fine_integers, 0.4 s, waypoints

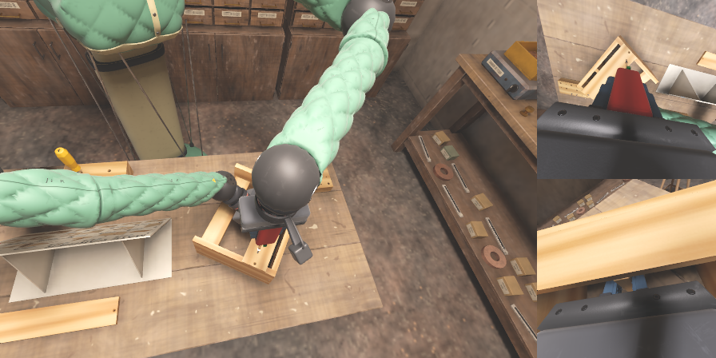R 767 87 79, 69 44 -57, 54 -84 0, 16. L 841 -28 372, -1 1 -100, -42 -91 0, 42. Base. Camera 950 -182 868, -35 39 -85, 58 80 13
76704,8663,7924,-24734,-7260,-12845,1554,84061,-2785,37192,-30602,6771,163,4182,0,0,0

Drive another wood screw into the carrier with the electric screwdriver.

76622,8580,7956,-24772,-7257,-12840,32,84948,-3786,35674,-30616,6773,49,3198,8,-13,-6
